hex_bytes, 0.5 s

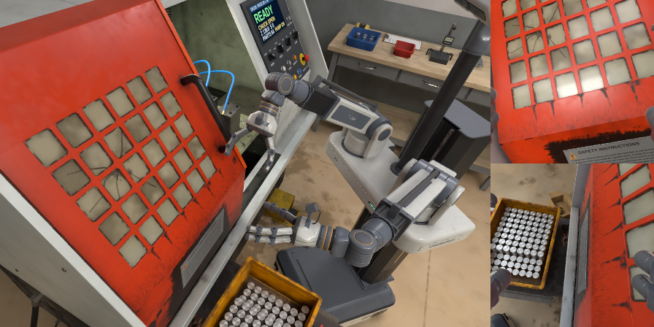R 54 625 685, -33 74 -59, -93 -14 35, 109, tips 0 -64 146, 12 62 147, -12 62 147. L 88 635 474, -93 7 35, 35 35 87, 126, tips 0 75 145, 12 -74 147, -12 -74 147. Camera 1862, 5 68 73, 100 -8 0

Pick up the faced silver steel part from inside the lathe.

56662F47A77D5934B662780088A7FF8007177FD8007177FD8028007FC800800800000800800800800800800800800800
